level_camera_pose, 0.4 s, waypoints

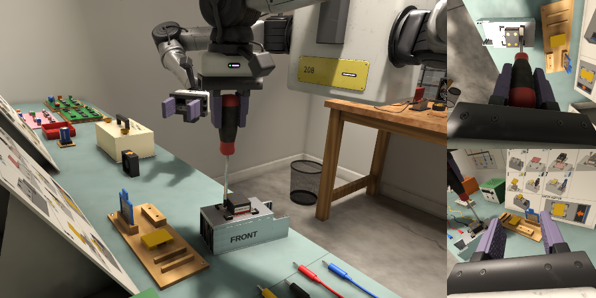R -101 169 734, -31 5 -95, -95 0 31, 52. L 11 128 511, 0 100 0, -98 0 -22, 29. Camera 368, 1 34 94, 100 -3 0
R475542433469505405405500531052 L503532378500600500402500478029

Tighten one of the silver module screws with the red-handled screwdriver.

L503533378500600500402500478000
